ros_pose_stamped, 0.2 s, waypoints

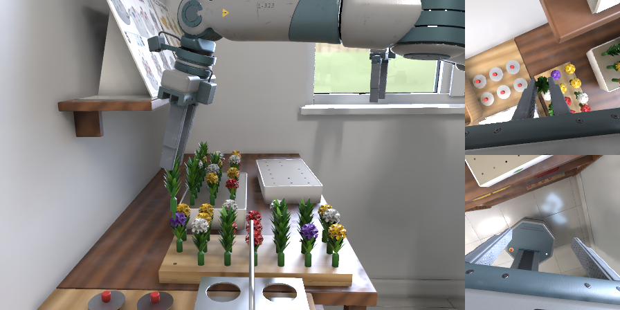R 412 -77 302, 0 0 -100, 0 -100 0, 128. L 639 707 235, 27 7 -96, 22 -97 0, 25. Base. Camera 201 1231 401, 49 -84 -23, -86 -50 -1
right_pose: {position: {x: 0.4119, y: -0.0772, z: 0.3021}, orientation: {x: 1.000, y: 0.000, z: 0.002, w: 0.001}}
right_gripper: {position: 0.1280}
left_pose: {position: {x: 0.6394, y: 0.7072, z: 0.2346}, orientation: {x: -0.984, y: -0.111, z: -0.141, w: 0.017}}
left_gripper: {position: 0.0251}
base: {forward: 0.0000, left: 0.0000, turn_left: 0.000}

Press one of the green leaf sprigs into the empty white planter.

right_pose: {position: {x: 0.4120, y: -0.0772, z: 0.3022}, orientation: {x: 1.000, y: 0.000, z: 0.002, w: 0.001}}
left_pose: {position: {x: 0.6486, y: 0.6603, z: 0.2749}, orientation: {x: -0.985, y: -0.104, z: -0.139, w: 0.017}}
left_gripper: {position: 0.0215}
base: {forward: 0.0000, left: -0.0001, turn_left: 0.000}
